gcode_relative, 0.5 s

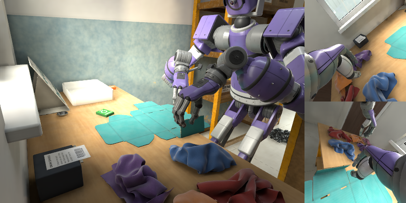R 414 -20 871, 7 8 -99, 70 71 11, 15, tips 15 33 124, 21 62 125, 4 64 125, -12 63 121. L 570 168 909, 13 -3 -99, -97 19 -14, 29, tips 15 -25 125, 21 -69 126, 4 -69 125, -13 -69 122. Base. Camera 958 561 1155, -53 -78 -33, -83 55 2

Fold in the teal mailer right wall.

T1 G91 G1 X0.3 Y-0.4 Z0.5 A0.0 B0.0 C0.0 S16.5
T1 M100 (thumb) -0.1 -5.8 1.4
T1 M100 (index) 0.0 3.4 0.5
T1 M100 (middle) -0.4 0.6 0.9
T2 G91 G1 X0.0 Y0.0 Z0.0 A0.0 B0.0 C0.0 S28.3
M100 (base) -6.2 -9.5 -0.1
